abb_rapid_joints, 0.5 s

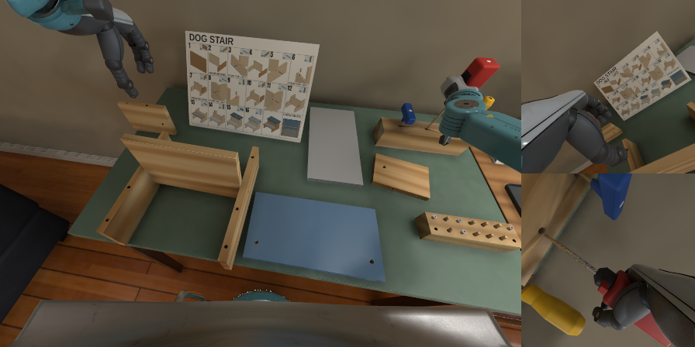R joints 68 53 -77 63 -23 -45 27, 672 -590 1009, 33 -94 -12, 94 32 6, 0, tips 21 29 123, 20 38 106, 6 31 86. L joints 81 49 -46 119 61 -102 53, 494 230 1143, 1 -1 -100, -100 1 -1, 58, tips 15 -10 124, 21 -83 125, 4 -83 125. Torso joints 323. Base. Camera 134 1 1366, 56 1 -83, 2 -100 0
T_ROB_R: MoveAbsJ [67.8,52.7,-77.5,63.4,-23.0,-45.2,27.3], vmax, fine, tool0;
T_ROB_R: g_MoveTo 0.0;
T_ROB_R: Set_thumb [20.7,29.0,122.8];
T_ROB_R: Set_index [20.3,37.6,106.5];
T_ROB_R: Set_middle [5.6,31.3,86.3];
T_ROB_L: MoveAbsJ [80.9,48.9,-46.4,118.8,61.4,-102.4,53.3], vmax, fine, tool0;
T_ROB_L: g_MoveTo 58.4;
T_ROB_L: Set_thumb [15.2,-9.6,124.0];
T_ROB_L: Set_index [21.0,-82.8,125.2];
T_ROB_L: Set_middle [3.6,-83.2,124.9];
Set_torso [323.0];
Set_base [0.0,0.0,0.0];

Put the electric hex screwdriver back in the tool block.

T_ROB_R: MoveAbsJ [67.8,52.4,-77.3,64.9,-22.1,-46.7,26.1], vmax, fine, tool0;
T_ROB_R: Set_thumb [23.7,47.9,119.1];
T_ROB_R: Set_index [20.3,31.9,102.8];
T_ROB_R: Set_middle [6.0,25.9,73.0];
T_ROB_L: MoveAbsJ [80.9,49.0,-46.4,118.9,61.4,-102.4,53.3], vmax, fine, tool0;
T_ROB_L: Set_thumb [15.3,-9.8,124.0];
T_ROB_L: Set_index [21.6,-82.8,125.1];
